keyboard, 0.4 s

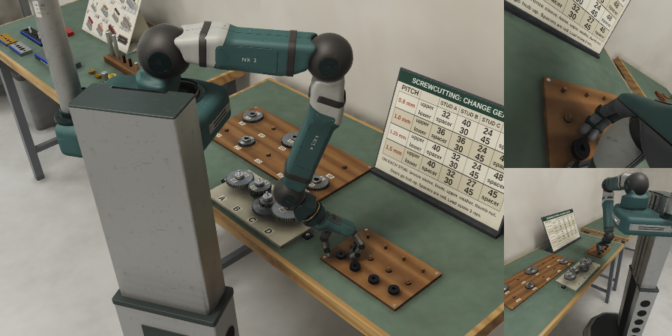R 117 1156 1293, 2 100 0, 100 -2 -10, 40, tips 15 20 125, 23 75 125, 7 74 125. Base. Camera 1173, -5 56 83, 100 9 0

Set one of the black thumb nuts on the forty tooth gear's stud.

> f1 s1 x11 thumb 0 7 0 index 0 -5 0 middle 0 -5 0
